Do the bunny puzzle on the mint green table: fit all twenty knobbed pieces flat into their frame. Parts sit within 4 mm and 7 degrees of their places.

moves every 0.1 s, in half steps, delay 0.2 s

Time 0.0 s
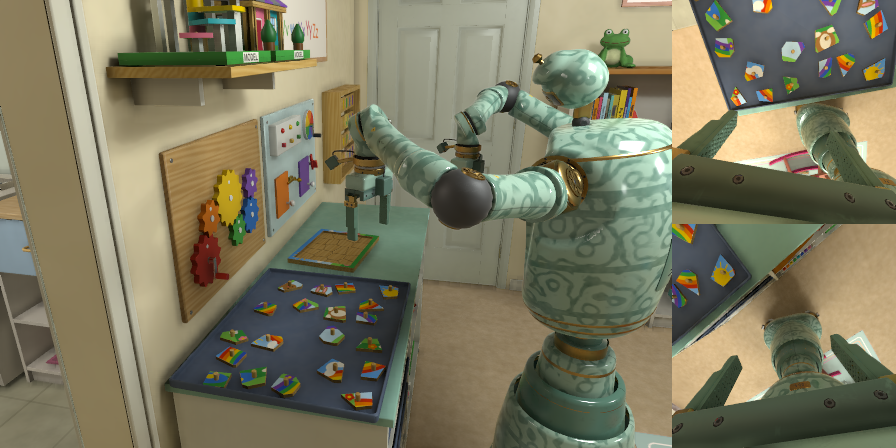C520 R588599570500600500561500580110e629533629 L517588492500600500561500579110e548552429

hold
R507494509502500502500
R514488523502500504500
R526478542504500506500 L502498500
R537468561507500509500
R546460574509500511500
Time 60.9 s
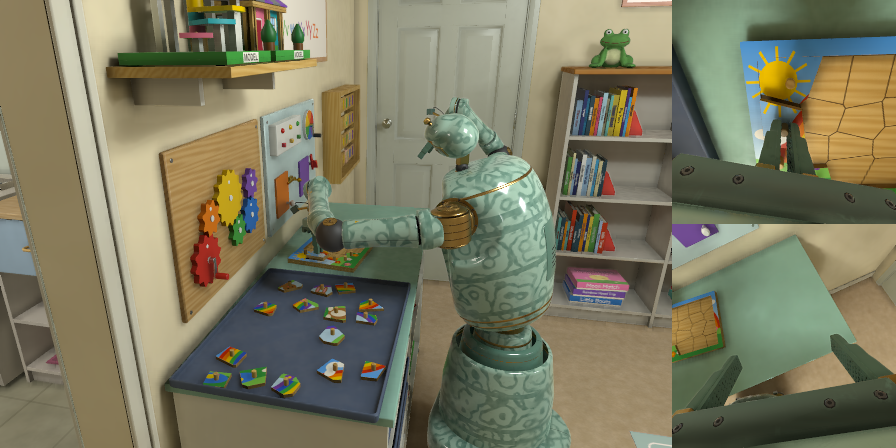C520 R585596717449583524542500591110e662600724 L484660626500600499558500581009e497616555

L498510498
L498508498
L498506498
hold
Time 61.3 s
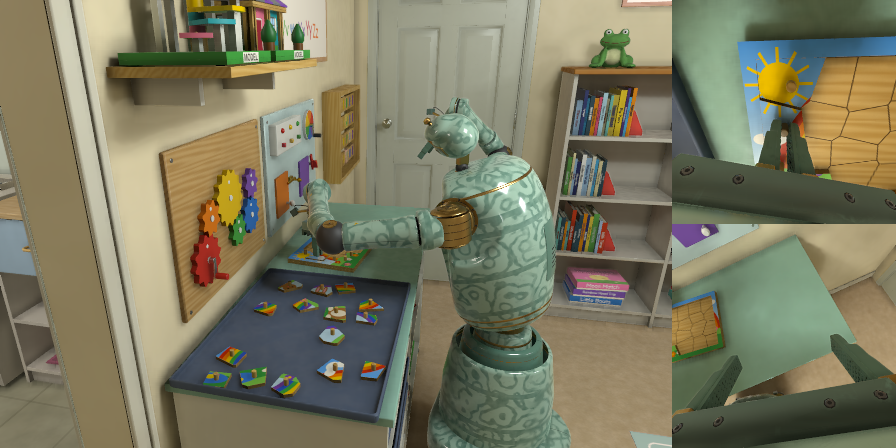C520 R585596717449583524542500591110e662600724 L484662626500600499559500581009e497618555

hold
hold
L500502498500500502517
hold
hold
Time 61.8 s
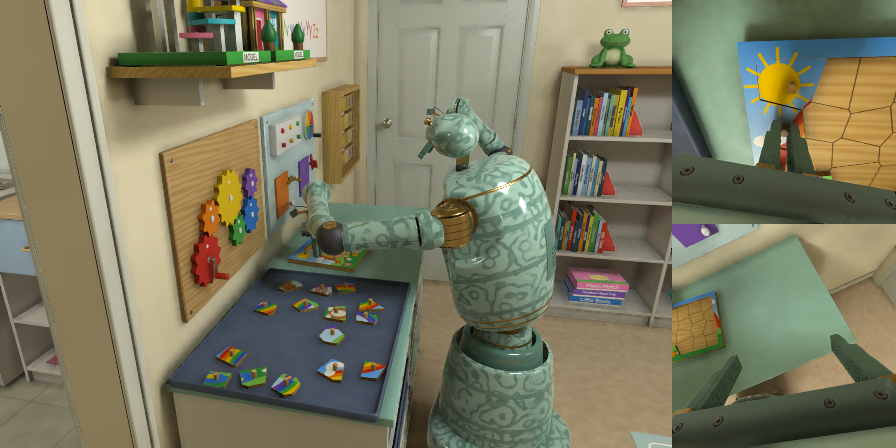C520 R585596717449583524542500591110e662600724 L484662626501600500559500581012e497618555

hold
L500488500
L500470498
L500456482e496478485
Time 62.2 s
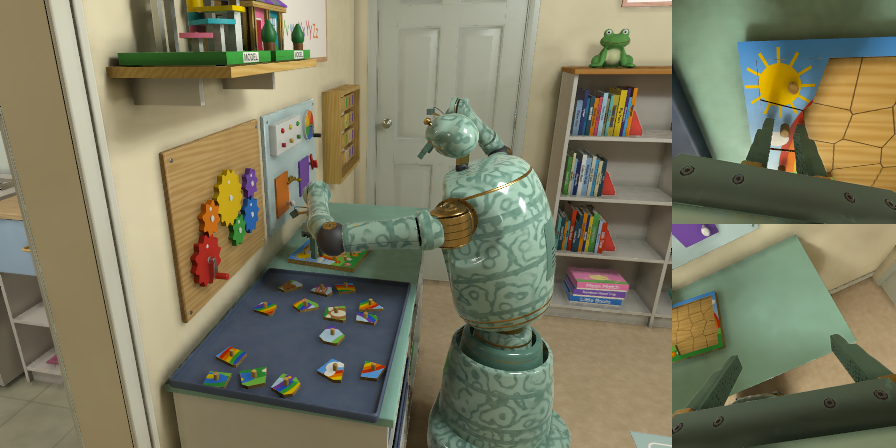C520 R585596717449583524542500591110e662600724 L484663626500600500558500581026e497619555

L498450451
L496456423
L495470402
L494484394
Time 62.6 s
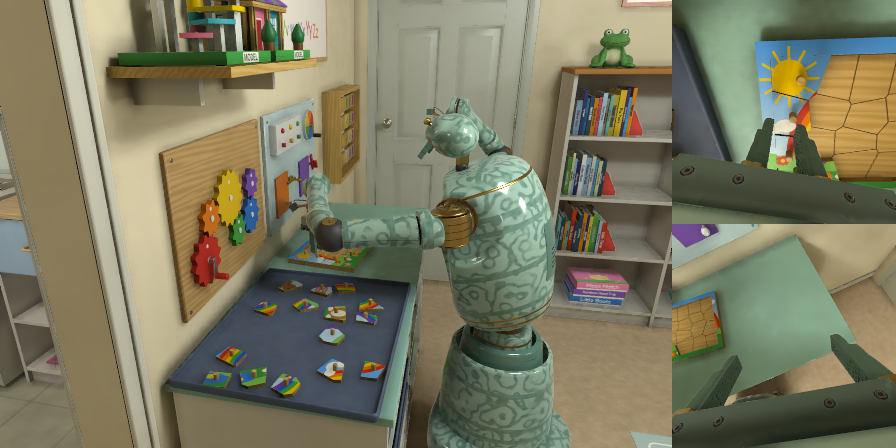C520 R585596717449583523542500591110e662600724 L484654621499600500559501581026e496614550

L494494390
L496498391e523506402
L496500391498500498500e530510405
L494500388
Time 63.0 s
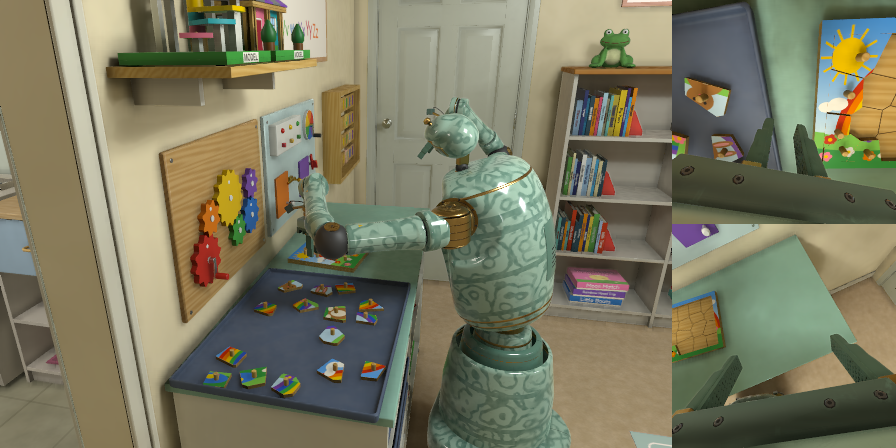C520 R585596717449583523542500591110e662600724 L482650596499600500559501581026e499611523

L494500390
L494500388
L494500388
L494500390
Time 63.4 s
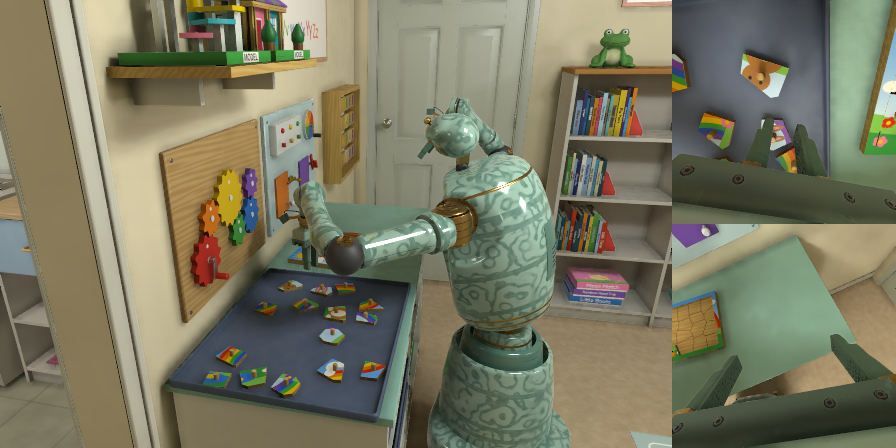C520 R585596717449583524542500591110e663599723 L480650575499600500559500581026e505612508

L494500392500500498500
L494500392
L494498390
L494498390
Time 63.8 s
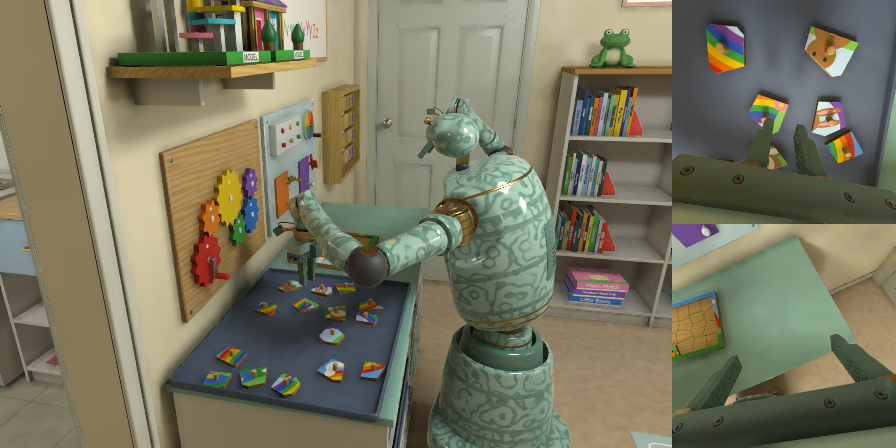C520 R585596717449583523542500591110e663599723 L478650548500600500559500581026e522610487

L494498392
L494498390
L496500393
L496500393
